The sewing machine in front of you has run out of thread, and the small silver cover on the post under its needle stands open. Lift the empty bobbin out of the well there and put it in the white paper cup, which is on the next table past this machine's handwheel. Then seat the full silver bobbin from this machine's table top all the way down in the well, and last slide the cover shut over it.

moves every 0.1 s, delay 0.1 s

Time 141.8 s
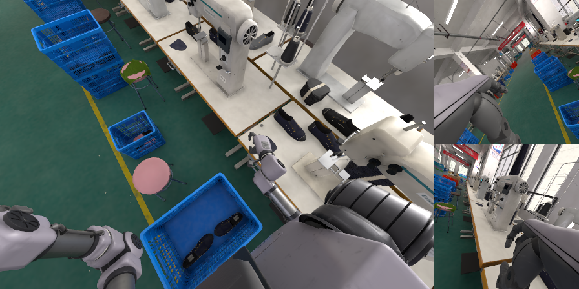C568 R543676322478592533506467594016t515525609i523567610m505543574r489540566l473538559e592640211 L377587253458588521573546449096t515512623i526395624m505394625r484394622l460398603e428633214 E465569

hold
hold
hold
hold
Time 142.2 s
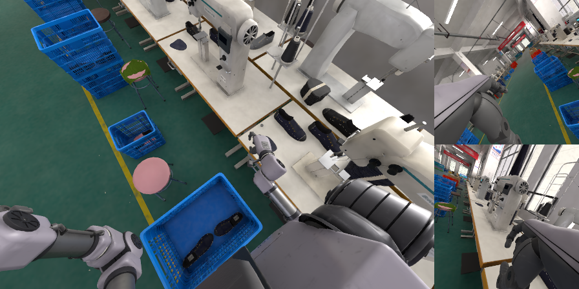C568 R543676322478592533506467594016t515525609i523567610m505543574r489540566l473538559e592640211 L377587253458588521573546449096t515512623i526395624m505394625r484394622l460398603e428633214 E465569

hold
R504504506
R510508512499500500500
R518514522497499499500
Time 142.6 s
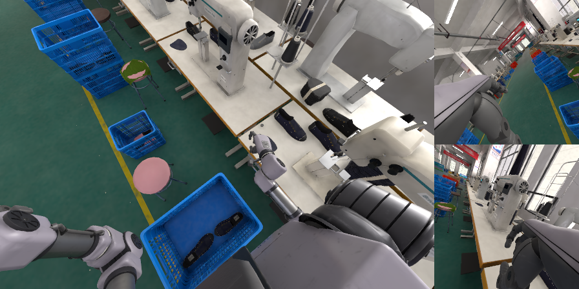C568 R544677324478592533506467594016t515525609i523567610m505543574r489540566l473538559e593640213 L377587253458588521573546449096t515512623i526395624m505394625r484394622l460398603e428633214 E465569

R523520530496499499500
R527523536496499499500
R528524536496499500500
R529524536496499499500
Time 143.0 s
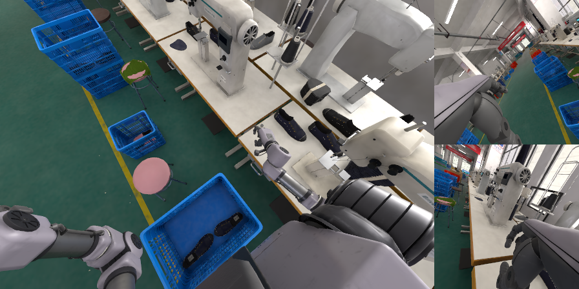C568 R555686337479594527504473596016t515525609i523567610m505543574r489540566l473538559e609638231 L377587253458588521573546449096t515512623i526395624m505394625r484394622l460398603e428633214 E465569

R528524536496499499500
R528525537496499499500
R528524535496499499500
R529524536496499499500
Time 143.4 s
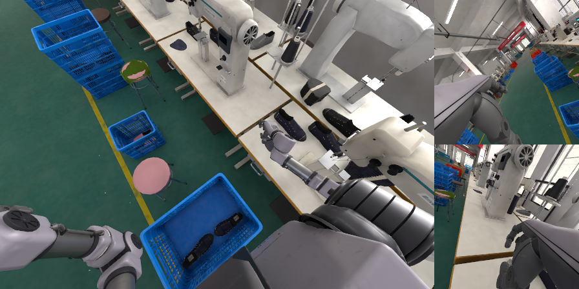C568 R567697352479596521502479598016t515525609i523567610m505543574r489540566l473538559e616634248 L377587253458588521573546449096t515512623i526395624m505394625r484394622l460398603e428633214 E465569

R527524536496499499500
R525526535495500499500
R522529534495500498500
R511535529493500498500
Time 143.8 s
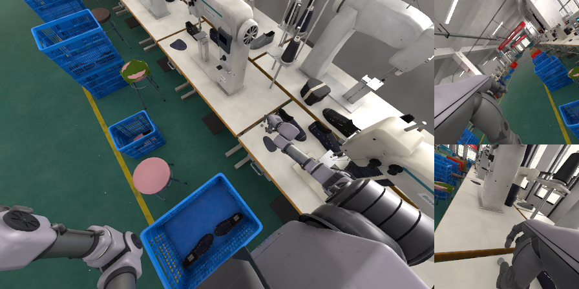C568 R579708368479597514501486599016t515525609i523567610m505543574r489540566l473538559e612635262 L377587253458588521573546449096t515512623i526395624m505394625r484394622l460398603e428633214 E465569

R499539521492500498500
R492532512494500498500
R493521506496500498500
R497511502497500499500
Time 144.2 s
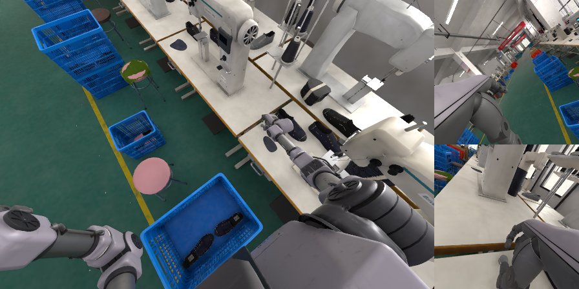C568 R579723376481598504500496600016t515525609i523567610m505543574r489540566l473538559e596640276 L377587253458588521573546449096t515512623i526395624m505394625r484394622l460398603e428633214 E465569

hold
hold
hold
hold
hold
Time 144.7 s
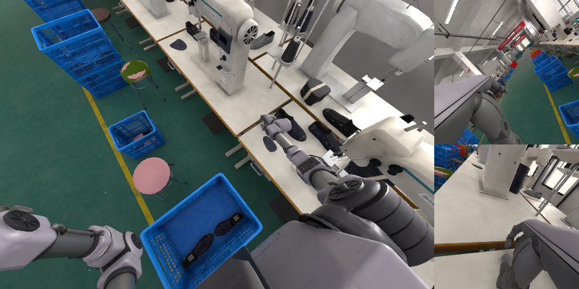C568 R579724376482598502500498600016t515525609i523567610m505543574r489540566l473538559e593640278 L377587253458588521573546449096t515512623i526395624m505394625r484394622l460398603e428633214 E465569

R503503502
R506506504
R506509505
R505510505
R503510502
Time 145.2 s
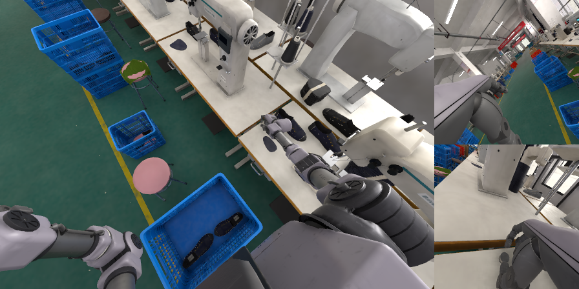C568 R581727377482598502500498600016t515525609i523567610m505543574r489540566l473538559e591640281 L377587253458588521573546449096t515512623i526395624m505394625r484394622l460398603e428633214 E465569

R501508500
R500505500
hold
hold
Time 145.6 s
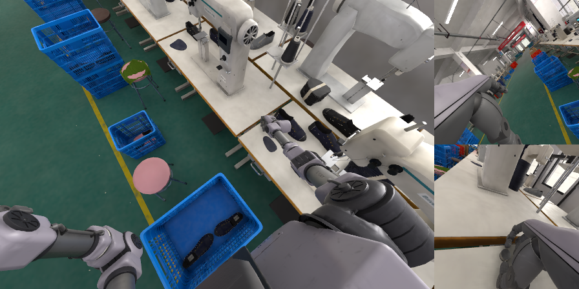C568 R581730378482598502500498600016t515525609i523567610m505543574r489540566l473538559e587639284 L377587253458588521573546449096t515512623i526395624m505394625r484394622l460398603e428633214 E465569

hold
Rt500502500i500498500
Rt500505500i500495500
hold
Ri500495500
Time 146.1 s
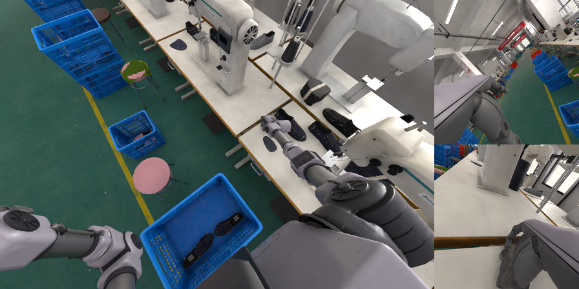C568 R581730378482598502500498600013t515527608i523565610m505543574r489540566l473538559e587639284 L377587253458588521573546449096t515512623i526395624m505394625r484394622l460398603e428633214 E465569

Rt500502500i500495500
Ri500495500
Rt500499499i500499499
Rt501502498i500497498m500500498r500500498l500500499
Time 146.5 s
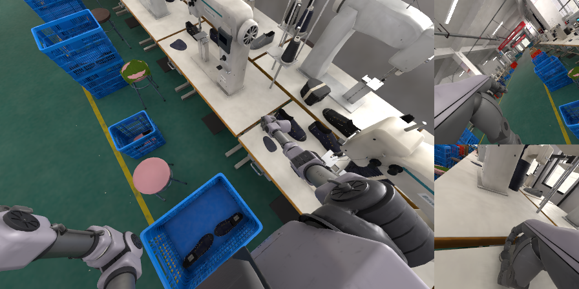C568 R581730378482598503500497600008t515529609i522560610m505543574r489540566l473538559e587639284 L377587253458588521573546449096t515512623i526395624m505394625r484394622l460398603e428633214 E465569

Ri500498498m500500497r500500497l500500497
Rt501505499i500496499m500500497
Rm500500497r500500497
Rm500500497l500501498
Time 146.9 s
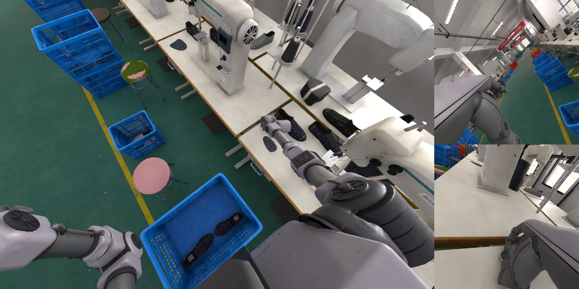C568 R581730378482598503500497600008t516529608i522560609m505543571r489540563l473538557e587639284 L377587253458588521573546449096t515512623i526395624m505394625r484394622l460398603e428633214 E465569

Rr500501498
R500500499i500496498m500501498r500501498
R500494499
R500486499
